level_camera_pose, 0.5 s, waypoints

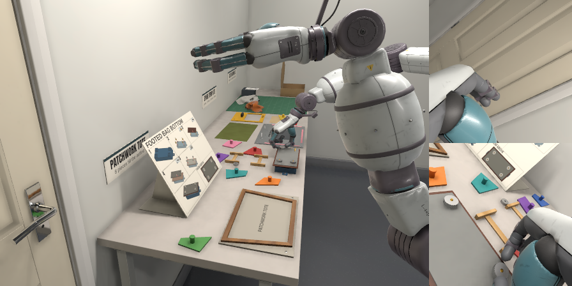R 326 584 1423, 0 100 1, -98 1 -20, 14, tips 24 34 133, 26 82 135, 9 54 92. L 19 48 672, -73 9 68, 66 -19 73, 119, tips 21 14 152, 30 -130 154, 6 -130 154. Base. Camera 636, 0 36 93, 100 1 0
R581646606500600501402501480014t500500500i500500500m500500500 L505512418427509568566481573119t500500500i500500500m500500500 B500500500

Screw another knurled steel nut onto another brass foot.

R581646605500600500424501435014
